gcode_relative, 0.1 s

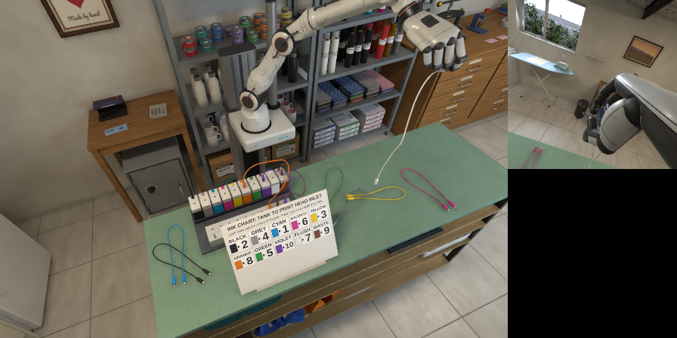R 683 419 1488, 28 29 -92, 96 -8 27, 0, tips 25 53 154, 27 80 156, 9 64 89, -14 61 79, -31 59 72. Base. Camera 1251 -398 1960, -66 20 -73, 36 93 -7

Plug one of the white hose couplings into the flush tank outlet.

G4 P0
